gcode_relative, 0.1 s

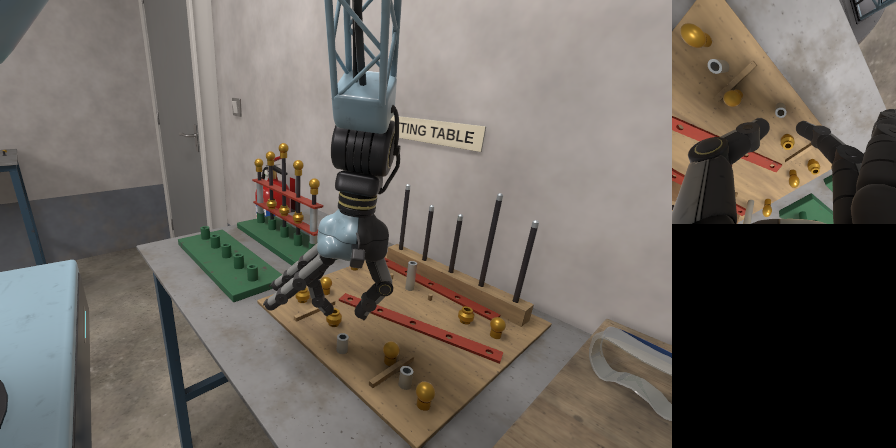R 532 178 108, -5 3 -100, -82 57 6, 36, tips 0 -32 176, 30 122 160, 0 27 178, -30 122 160. Camera 219 -256 466, 52 78 -36, 84 -54 4

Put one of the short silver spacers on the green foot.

G91 G1 X1.4 Y0.1 Z-10.0 A0.0 B0.0 C0.0 S31.2
M100 (thumb) 0.0 -4.1 2.2
M100 (index) 0.0 1.7 -1.6
M100 (middle) 0.0 11.8 3.5
M100 (ring) 0.0 1.7 -1.6
